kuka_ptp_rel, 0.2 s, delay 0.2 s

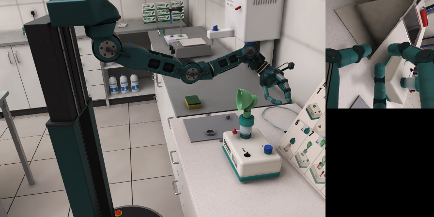R joints -20 59 46 -34 -67 132, 744 45 155, 33 -83 -46, -72 -53 44, 30, tips 0 -24 152, 20 11 152, -20 12 152. Torso joints 682. Base. Camera 418 -1030 682, -13 88 -46, 99 11 -7

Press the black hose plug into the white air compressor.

PTP_REL {A1 0.00, A2 -0.01, A3 0.13, A4 0.03, A5 -0.10, A6 -0.07}
GRIP(30.5)
SET_torso({t1 -16.6})
